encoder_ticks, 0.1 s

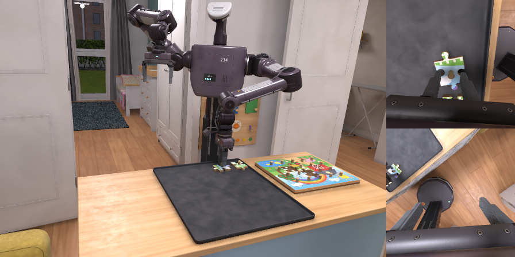R joints -9 135 36 125 -75 48 150, 367 -249 384, 0 0 -100, 0 -100 0, 110. L joints 84 25 -108 98 -71 -9 95, 425 77 42, 0 1 -100, -93 -38 0, 36. Torso joints 760. Base. Camera 1642 121 547, -95 -14 -28, -16 99 5
1950,3590,2457,3471,1193,2592,3758,110,2998,2331,822,3164,1243,1948,3128,36,760,0,0,2048

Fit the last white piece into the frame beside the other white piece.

1950,3590,2458,3471,1193,2592,3758,110,2985,2326,815,3151,1255,1938,3120,0,761,0,0,2048
